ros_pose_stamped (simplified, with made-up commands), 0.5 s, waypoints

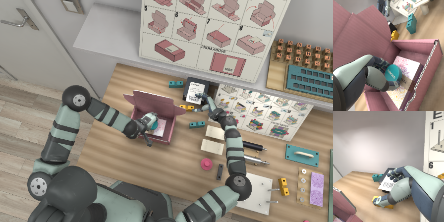R 635 -135 902, -13 86 -49, 99 14 0, 68, tips 13 -1 104, 18 80 106, 3 80 105, -11 80 102. L 466 27 845, 3 0 -100, -98 20 -3, 47, tips 13 -14 105, 17 -75 107, 3 -73 105, -10 -72 102. Base. Camera 173 -190 1980, 32 15 -94, 38 -92 -1
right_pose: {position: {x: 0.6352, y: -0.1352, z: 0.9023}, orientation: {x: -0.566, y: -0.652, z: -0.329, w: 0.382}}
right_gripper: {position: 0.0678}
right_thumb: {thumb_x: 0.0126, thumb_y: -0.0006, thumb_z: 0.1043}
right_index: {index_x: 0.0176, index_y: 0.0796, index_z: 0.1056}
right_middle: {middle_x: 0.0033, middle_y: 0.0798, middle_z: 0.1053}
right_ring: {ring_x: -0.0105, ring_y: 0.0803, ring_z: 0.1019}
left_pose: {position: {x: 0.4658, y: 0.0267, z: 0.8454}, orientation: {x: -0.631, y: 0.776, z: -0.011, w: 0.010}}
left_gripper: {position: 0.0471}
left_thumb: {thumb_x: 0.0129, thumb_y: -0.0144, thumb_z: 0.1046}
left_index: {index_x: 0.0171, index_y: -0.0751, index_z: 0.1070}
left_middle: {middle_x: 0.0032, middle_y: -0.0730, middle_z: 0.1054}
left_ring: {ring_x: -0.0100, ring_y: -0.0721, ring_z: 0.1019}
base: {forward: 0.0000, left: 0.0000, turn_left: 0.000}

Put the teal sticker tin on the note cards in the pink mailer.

right_pose: {position: {x: 0.6357, y: -0.1344, z: 0.9022}, orientation: {x: -0.567, y: -0.652, z: -0.328, w: 0.382}}
right_gripper: {position: 0.0674}
right_thumb: {thumb_x: 0.0128, thumb_y: -0.0008, thumb_z: 0.1046}
right_index: {index_x: 0.0176, index_y: 0.0802, index_z: 0.1051}
right_middle: {middle_x: 0.0033, middle_y: 0.0805, middle_z: 0.1053}
right_ring: {ring_x: -0.0106, ring_y: 0.0804, ring_z: 0.1021}
left_pose: {position: {x: 0.4671, y: 0.0272, z: 0.8219}, orientation: {x: -0.631, y: 0.775, z: -0.012, w: 0.011}}
left_gripper: {position: 0.0321}
left_thumb: {thumb_x: 0.0130, thumb_y: -0.0295, thumb_z: 0.1020}
left_index: {index_x: 0.0175, index_y: -0.0726, index_z: 0.1075}
left_middle: {middle_x: 0.0037, middle_y: -0.0598, middle_z: 0.1032}
left_ring: {ring_x: -0.0101, ring_y: -0.0719, ring_z: 0.1019}
base: {forward: 0.0001, left: 0.0001, turn_left: 0.000}
